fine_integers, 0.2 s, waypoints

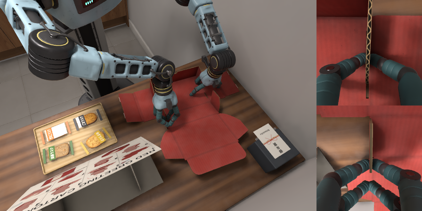R 556 -124 77, 35 -20 -91, 50 86 0, 0, tips 18 -4 130, 19 8 131, -19 5 130, -19 -5 130. L 559 143 17, -17 9 -98, 51 86 -1, 0, tips 18 5 130, 19 -9 132, -19 -66 130, -19 69 130. Base. Camera 731 -418 774, -30 40 -87, 77 64 3
55605,-12429,7694,7113,26418,-1482,0,1844,-430,13004,1857,826,13051,-1857,452,12987,-1857,-505,12969,55948,14252,1687,-7762,-28495,-670,0,1816,532,12987,1857,-857,13209,-1857,-6626,13007,-1857,6852,12955,0,0,0

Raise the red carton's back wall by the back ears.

53759,-11128,8659,7085,26321,-1535,0,1864,1724,11634,1857,-2507,10668,-1857,-2668,10645,-1857,2591,10657,55765,14257,529,-7760,-28379,-806,0,1768,-447,12477,1857,344,12717,-1857,-6565,13155,-1857,6635,13064,9,35,1
